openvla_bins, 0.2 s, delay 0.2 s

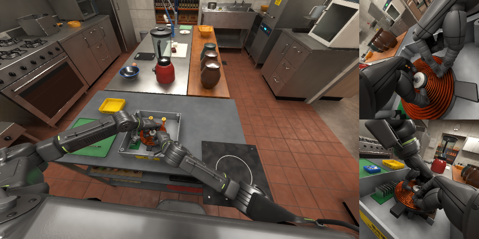R -125 109 609, -50 39 77, -10 -91 39, 0, tips 13 37 102, 21 42 105, 4 40 104, -8 35 51, -18 34 46. L -145 77 656, 1 62 78, -78 49 -38, 29, tips 13 -11 91, 13 -68 91, 5 -36 62, -8 -34 56, -18 -33 50. Base. Head 6 51. Camera 624, 0 -62 -78

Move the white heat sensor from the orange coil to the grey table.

128 128 128 128 128 128 0 128 128 128 128 128 128 128 128 128 128 128 128 128 128 128 128 128 128 128 128 128 74 128 124 128 129 132 128 128 128 128 128 128 128 128 128 128 128 128 128 128 128
